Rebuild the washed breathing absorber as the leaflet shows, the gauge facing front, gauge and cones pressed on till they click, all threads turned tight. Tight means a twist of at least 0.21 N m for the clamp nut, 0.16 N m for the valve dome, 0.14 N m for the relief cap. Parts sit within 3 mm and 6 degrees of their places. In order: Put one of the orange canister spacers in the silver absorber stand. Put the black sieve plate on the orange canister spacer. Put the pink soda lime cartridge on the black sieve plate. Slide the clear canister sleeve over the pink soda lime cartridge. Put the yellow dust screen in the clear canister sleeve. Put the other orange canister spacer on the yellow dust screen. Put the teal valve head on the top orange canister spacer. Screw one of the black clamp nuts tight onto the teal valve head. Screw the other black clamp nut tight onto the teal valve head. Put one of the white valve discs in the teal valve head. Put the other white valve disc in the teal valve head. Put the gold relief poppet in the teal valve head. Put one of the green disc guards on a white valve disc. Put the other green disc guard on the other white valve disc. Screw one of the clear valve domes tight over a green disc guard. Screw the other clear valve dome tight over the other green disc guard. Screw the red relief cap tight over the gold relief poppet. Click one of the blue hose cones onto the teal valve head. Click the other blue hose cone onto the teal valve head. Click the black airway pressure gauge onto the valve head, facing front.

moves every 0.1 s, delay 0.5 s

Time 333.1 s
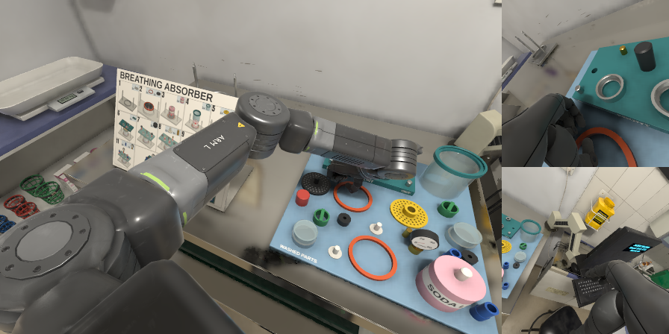C545 R632520233500600500567500574096t515488623i521606624m504606625r487607622l472604602e617534169 L567637362500600500545500411009t518470606i518436608m506457575r490460566l479461559e502567338 E541545

L499499500
hold
hold
hold
hold
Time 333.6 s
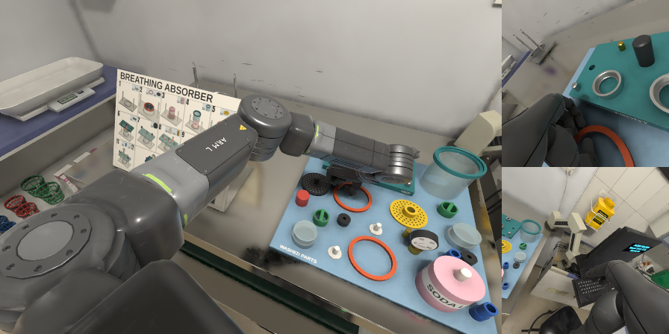C545 R632520233500600500567500574096t515488623i521606624m504606625r487607622l472604602e617534169 L567640362500600500545500411009t517470606i518436607m506457575r490460566l479461559e503568338 E541545

Li499500501
hold
Lt500495500i500505500
hold
L498500499i501505500
Lt500498500i501505500
Li501505500
Lt500499500i500505500
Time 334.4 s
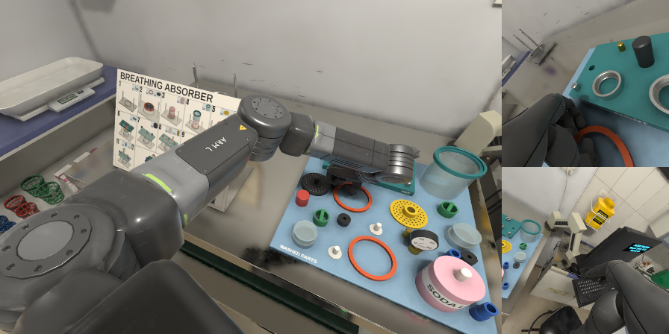C545 R633520233500600500567500574096t515488623i521606624m504606625r487607622l472604602e617534169 L568640362501600500545500411009t518470606i518436608m506457575r490460566l479461559e503568338 E541545

Lt500498500i500505500
Lt500497500i499500500
Lt500499499i500502499
Lt501495496i502506496m500500497r500500498l500500498
Lt501491494i502511493r500500497l501500497
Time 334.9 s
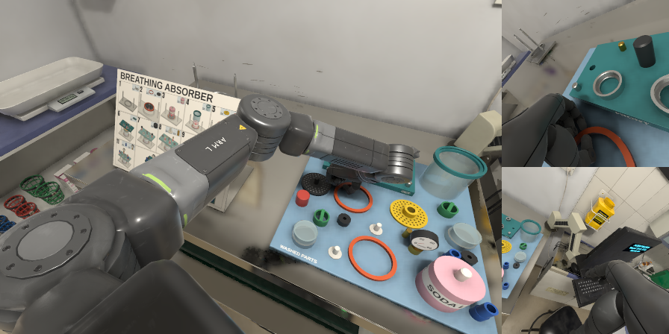C545 R633520233500600500567500574096t515488623i521606624m504606625r487607622l472604602e617534169 L567640362501600500545500411000t518465606i519443608m506457574r490460566l479461559e503568338 E541545

Lt501490495m500500497
Li502511494m500500497r500500497l501499497
Lm500500497r500500497
L499500500m500500497l500500498
Lm500500497r500500497l500500498
hold
Lm500500497r500499497l500499498
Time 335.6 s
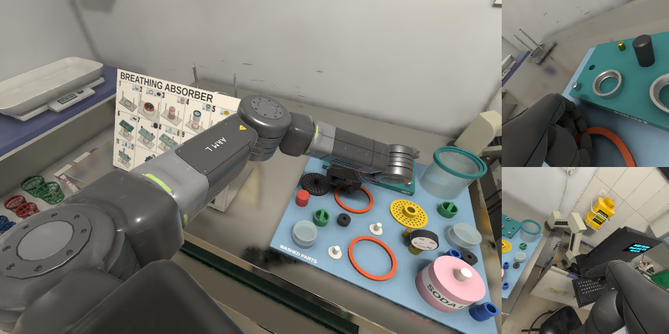C545 R633520233500600500567500574096t515488623i521606624m504606625r487607622l472604602e617534169 L567640362501600500545500411000t518464605i519445607m506457572r490460563l479461557e503568338 E541545

hold
Lm500500497l500499498
Lm500499498r500499499
hold
L499499500
L499496500m500499499r499499499l500499500
L499492500
